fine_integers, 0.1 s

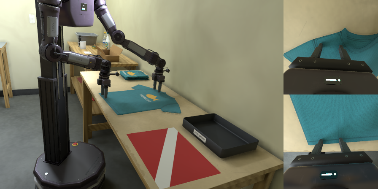R 232 60 820, 0 0 -100, 67 -74 0, 55. L 546 346 821, 0 0 -100, 68 -74 0, 55. Base. Camera 755 -1163 1346, -20 91 -36, 97 24 9
23169,5986,82008,29289,11349,-7,5477,54554,34588,82130,29242,11396,-10,5520,0,0,0

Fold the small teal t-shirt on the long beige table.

23160,5999,81636,29289,11348,-7,5477,54488,34631,81912,29244,11398,-10,5521,6,4,-5
